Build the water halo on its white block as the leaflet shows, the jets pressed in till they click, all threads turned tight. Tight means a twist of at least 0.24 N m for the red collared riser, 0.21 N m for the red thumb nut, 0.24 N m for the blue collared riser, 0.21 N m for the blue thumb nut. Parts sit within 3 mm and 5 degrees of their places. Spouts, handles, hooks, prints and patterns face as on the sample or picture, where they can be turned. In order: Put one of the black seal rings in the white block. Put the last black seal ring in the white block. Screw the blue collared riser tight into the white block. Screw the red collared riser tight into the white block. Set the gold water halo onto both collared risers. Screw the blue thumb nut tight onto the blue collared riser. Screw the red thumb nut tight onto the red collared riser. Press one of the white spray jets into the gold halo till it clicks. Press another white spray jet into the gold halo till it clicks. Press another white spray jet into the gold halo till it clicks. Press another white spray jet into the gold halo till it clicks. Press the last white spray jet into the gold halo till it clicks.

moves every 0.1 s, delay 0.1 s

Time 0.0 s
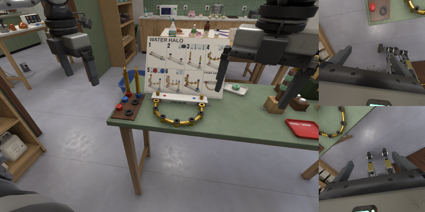C538 R550543316500600500585500448110e592499258 L445552354500600500586500449110e399503299 E531538

hold
R500497500 L500497500
R500490500e500491500 L500490500e500491500
R500482500e500482500 L500482500e500482500
R500477500e500477500 L500477500e500477500
R500476500e499477500 L500476500e500477500
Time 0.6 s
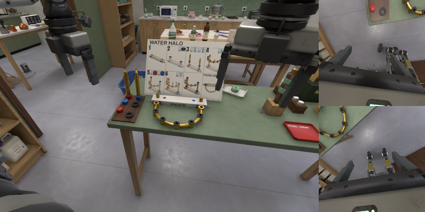C538 R550542316500600500585500448110e591500258 L445551354500600500586500449110e399504298 E531538

R500479500e500479500 L500479500e500479500
R500486500e501483500 L500486500e499483500
hold
hold
hold
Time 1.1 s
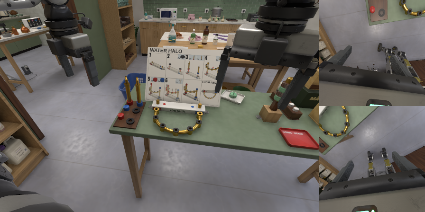C538 R550543316500600500585500448110e592500258 L445552354500600500586500449110e399503299 E531538

hold
hold
B500500498
B500500488
B500500477
B500500475
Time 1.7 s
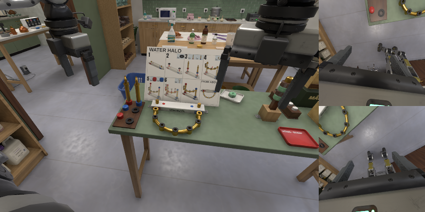C538 R550543316500600500585500448110e592499257 L445552354500600500586500449110e399503298 E531538

B500500485
B505500496
B514500501
B526500501
B537500500
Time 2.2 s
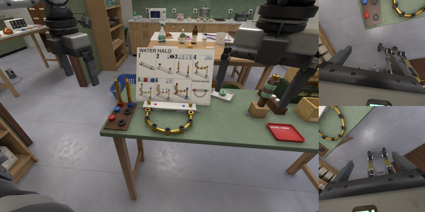C538 R551543316500600500585500448110e592499258 L445552354500600500586500449110e400503299 E531538

B547500500
B554500501
B560500501
B564500500
B566500500
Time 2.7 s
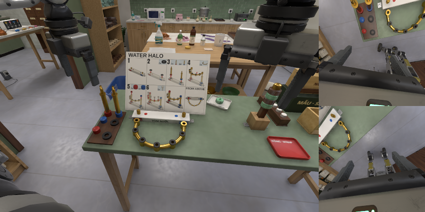C538 R551543316500600500585500448110e592499258 L445552354500600500586500449110e399503299 E531538

B567500501
B565500501
B561500500
B556500500
B549500500
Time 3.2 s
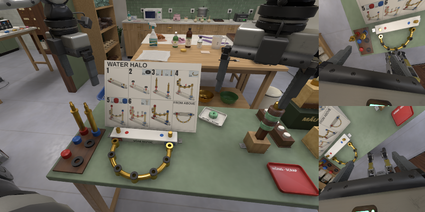C538 R550543316500600500585500448110e593499260 L445552354500600500586500449110e400503301 E531538

B540500501
B530500500
B519500500
B508500500
B501500504
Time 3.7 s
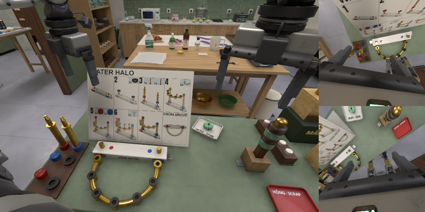C538 R550543316500600500585500448110e591499257 L445552354500600500586500449110e399503298 E531538

B499500510
B500500517
B500500524
R499500501 B501500532
L499500499 B501500539
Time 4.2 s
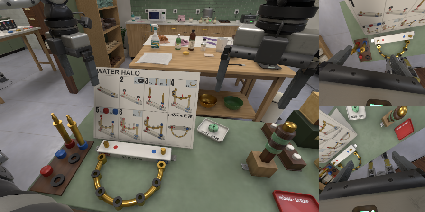C538 R550543316500600500585500448110e591499257 L445552354500600500586500449110e399503298 E531538

B500500546
L499500500 B500500552
B500500558
B500500563
B500500568
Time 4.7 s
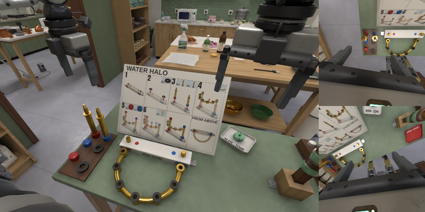C538 R550543316500600500585500448110e591499258 L445552354500600500586500449110e399503298 E531538

B500500572
L499500500 B500500576
B500500579
R499500500 B500500581
B500500583
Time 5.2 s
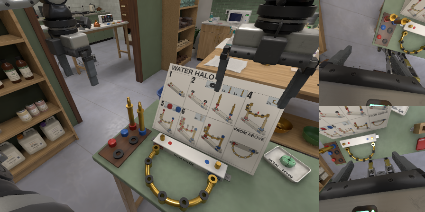C538 R550543316500600500585500448110e590499261 L444552354500600500586500449110e396503295 E531538

L500500499 B500500584
B500500584
B500500584
B500500583
B500500582
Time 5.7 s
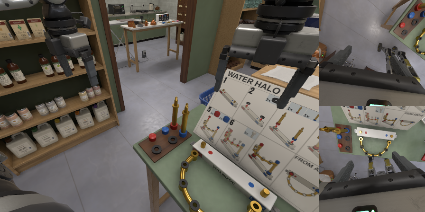C538 R550543316500600500585500448110e590499261 L444552354500600500586500449110e396503295 E531538

B500500579
B500500576
B500500572
B500500568
B500500564
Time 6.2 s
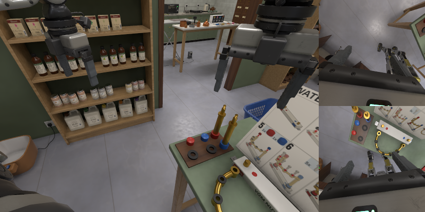C538 R550543316500600500585500448110e591499258 L444552354500600500586500449110e399503298 E531538

L501500500 B500500559
R501500500 B500500553
B500500546
B500500539
B500500533
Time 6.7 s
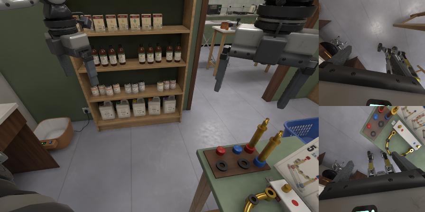C538 R550543316500600500585500448110e591499259 L445552354500600500586500449110e398503297 E531538

L501500501 B500500526
B500500518
R501500499 B500500510
hold
hold
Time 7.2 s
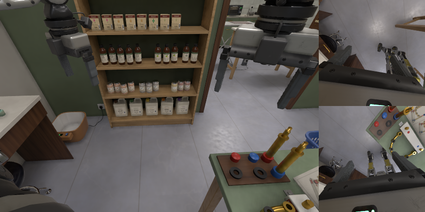C538 R550543316500600500585500448110e592499257 L445552354500600500586500449110e399503298 E531538

hold
hold
hold
E489501
E464502
E430505
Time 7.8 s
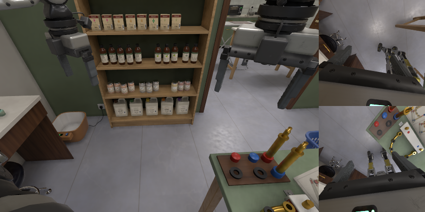C538 R548543317500600500586500450110e591499259 L442552353500600500587500451110e398503296 E529538

E397507
E374508
E364509
E370508
E391507
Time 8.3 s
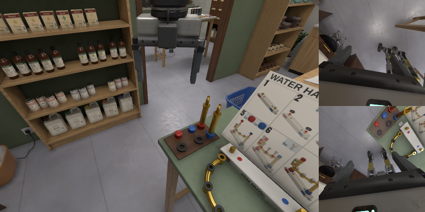C540 R501542328500600500600500498110e566499299 L390551308500600500600500499110e379502237 E500540

E425505
hold
hold
hold
hold
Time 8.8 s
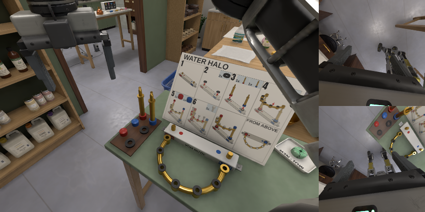C542 R463542320500600500593500538110e534498318 L369551258500600500592500539110e386502188 E477541

hold
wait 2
R500506502500498500460
R500515504500495500460
R501528508500491500460
R501539512500488500484
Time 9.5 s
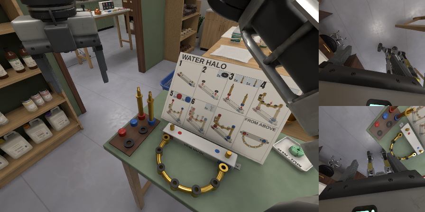C542 R462546321500600500590500543059e534502320 L369551257500600500592500539110e386502188 E477541

R501548514500485500500
R501552515500484500500
R501554515500484500500
R500554513500486500500
R500551509500489501500e499525505
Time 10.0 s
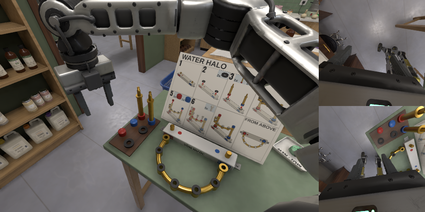C542 R463570328500600500577500564054e535514325 L369551257500600500592500539110e386502188 E477541

R500547506500492501500e499521503
R501544504500496500500
R500542502501498500500
R500531501
R500520500
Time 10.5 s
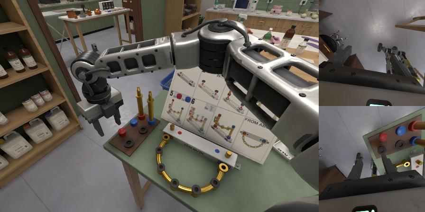C542 R463595331500600500568500573054e534526326 L369551257500600500592500539110e386502188 E477541

R500509500
R500503500
hold
hold
B500500495
B500500481
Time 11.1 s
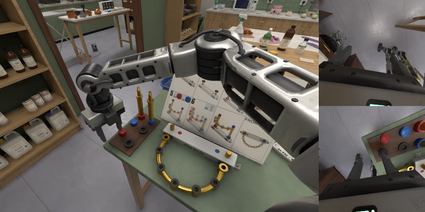C542 R463601331500600500568500573054e534529326 L369551257500600500592500539110e386502188 E477541

L500500501 B500500467
R501500501 B500500463
B500500472
hold
hold
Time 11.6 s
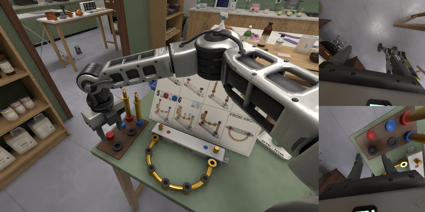C542 R463601331500600500568500573054e533529326 L369551258500600500592500539110e386502188 E477541

R499500499 L500500499
hold
hold
hold
R500505500
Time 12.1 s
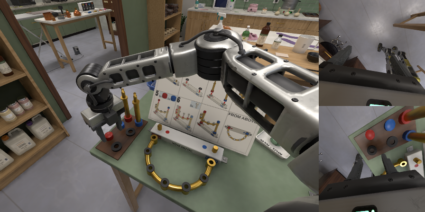C542 R463601331500600500568500573054e533529326 L369551257500600500592500539110e386502188 E477541

R500513500
R500524500
R500532501
R500534501
R500530500
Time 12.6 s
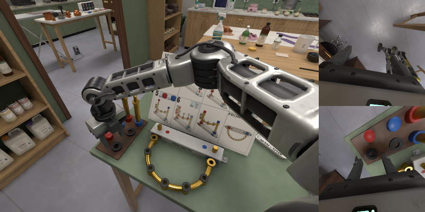C542 R463614331500600500568500573054e532537325 L369551257500600500592500539110e386502188 E477541

R500522500
R500514500
R500507500
hold
hold
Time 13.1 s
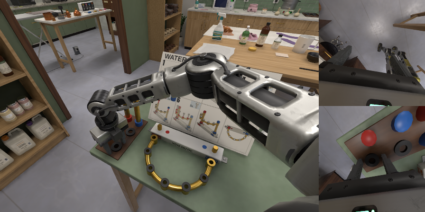C542 R463620331500600500568500573054e531540325 L369551258500600500592500539110e386502188 E477541

R500501500500500500460
R500501500500500500460
R500501500500500500460
R501501500500500500490
R501497500500500500490
R501491500500500500490
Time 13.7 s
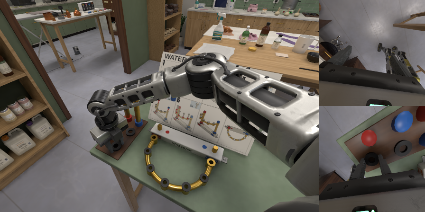C542 R463620331500600500568500574036e531540325 L369551258500600500592500539110e386502188 E477541

R501480500
R503468500500501500500
R509464499500503500500
R521469499500506500500
R534480497499509500500
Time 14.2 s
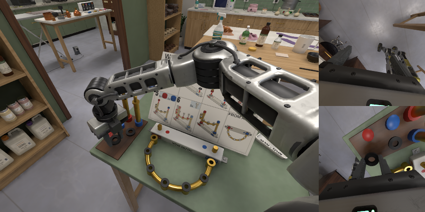C542 R465608331500600501569500572036e535533327 L369551258500600500592500539110e387502188 E477541

R545490497499512500500
R551497496500513499500
R554501496500514499500e550492500
R554501496499514499500
R554501496499514500500
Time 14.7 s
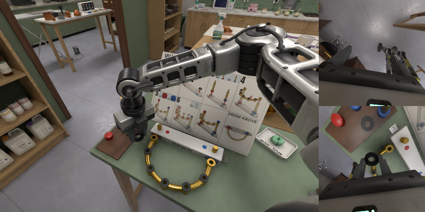C542 R489603329500600501583500556036e558528329 L369551257500600500592500539110e386502188 E477541

R554501496500514500500
R554501496500514499500
R554501496500514499500
R554501496500514500500
R554501496500514500500e549500469
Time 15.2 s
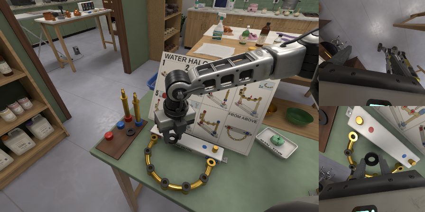C542 R518603326500600501595500532036e587527321 L369550257500600500592500539110e386502188 E477541

R554501497500514499500
R551501496499514499500
R547501496499513500500
R538501497500510500500
R525501498500506499500
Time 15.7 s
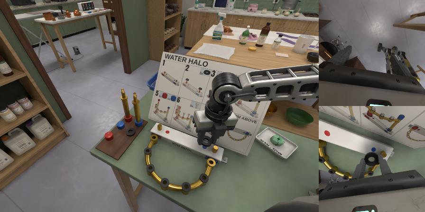C542 R548604324499600500600501505036e614530297 L369551258500600500592500539110e386502188 E477541

R513501500500503499500
R505500500
hold
hold
hold
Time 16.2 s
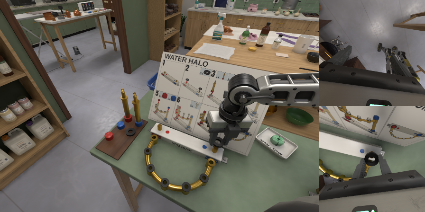C542 R553604323500600500600500501036e617531294 L369551258500600500592500539110e386502188 E477541

R499505499
R499510498
R500511498
R500510498
R500510499
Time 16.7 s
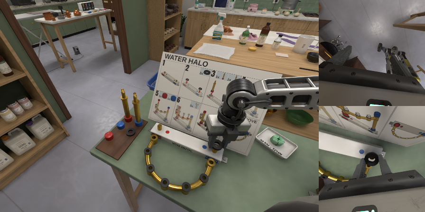C542 R553608323500600500600500501036e616531295 L369551257500600500592500539110e386502188 E477541

R500510500
R500510500
R500510500
R500510500
R500510500
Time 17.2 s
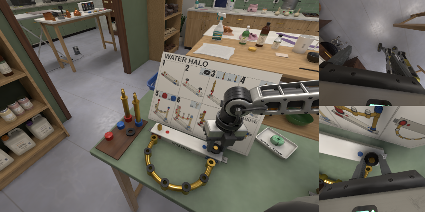C542 R553614323500600500600500501036e615532297 L369551257500600500592500539110e386502188 E477541

R500506500
hold
R500500500
hold
R500500500500500500516
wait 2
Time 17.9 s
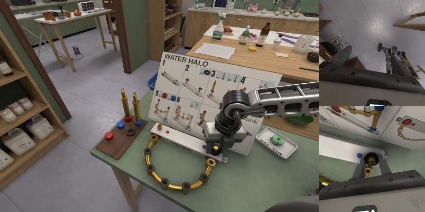C542 R553615322500600500600500501052e615533297 L369551257500600500592500539110e386502188 E477541

hold
R500499500
R500494500
R500487500
R498478501
R494472502
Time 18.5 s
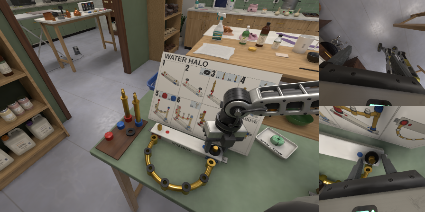C542 R553612322500600500600500501052e616532296 L369551258500600500592500539110e386502188 E477541

R484477505501500500500
R472487508503499500503
R460494513504498500500e469490536
R452498516504497500500e458489542
R449499517504497500500
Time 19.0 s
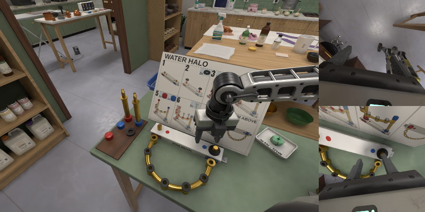C542 R541603326500600504600500502055e608529305 L369551257500600500592500539110e386502188 E477541

R449499516504498500500
R448498516505498501500
R448498517505497501500
R448498517505497501500
R448499517505497501500
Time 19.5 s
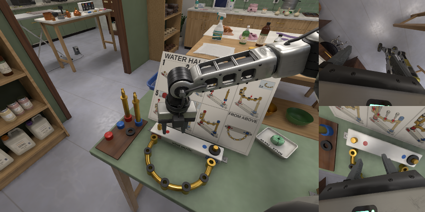C542 R511602337500599513600499508055e577526325 L369550257500600500592500539110e387501188 E477541

R448498517505498501500
R449498516505498501500e450500508
R450498516505497501500e454498504
R453499515504497501500
R463505512503498501500
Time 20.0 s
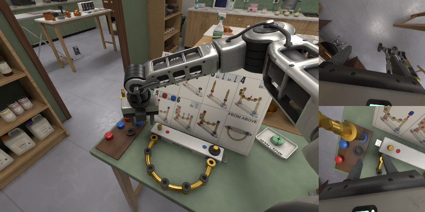C542 R484601346498598521599500512055e551527329 L369550258500600500592500539110e387502188 E477541

R475510509503499501500
R488514505
R496514502
R499509501
hold
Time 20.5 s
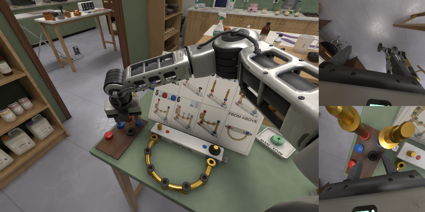C542 R474607349497597524599500513055e544531328 L369550257500600500592500539110e387501188 E477541

hold
hold
R501506500
R501513500
R500521500
R500526499
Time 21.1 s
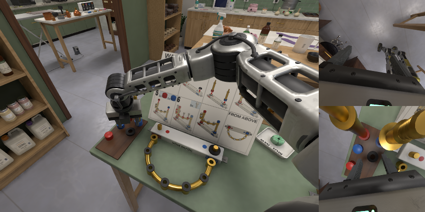C542 R474609349497597524599500513055e544532328 L369550257500600500592500539110e386502188 E477541

R501523499
R500516500
R500507501
R500503500500499500500
hold
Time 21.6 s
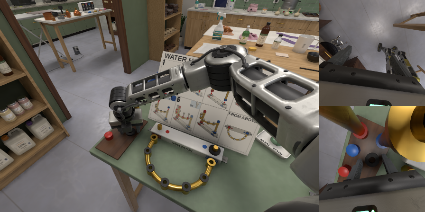C542 R474619349497597524599500513055e542537328 L369550257500600500592500539110e387502188 E477541

hold
R500499500500500500460
R500499500500500500460
R500500500500500500460
hold
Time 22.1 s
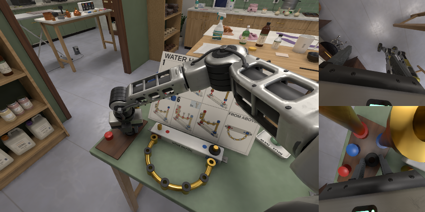C542 R474619349497597524599500514038e542537328 L369550258500600500592500539110e387502188 E477541

R500499500
R500494500
R500487500
R502478500
R506472500
R516476500
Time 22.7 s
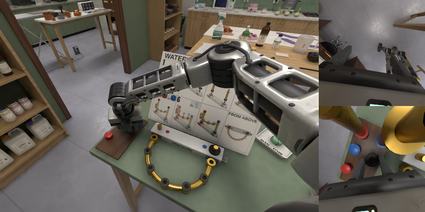C542 R475612349496597524599500514038e545533328 L369550257500600500592500539110e387502188 E477541

R527483501
R539489502
R546492502
R546493501
R541494501
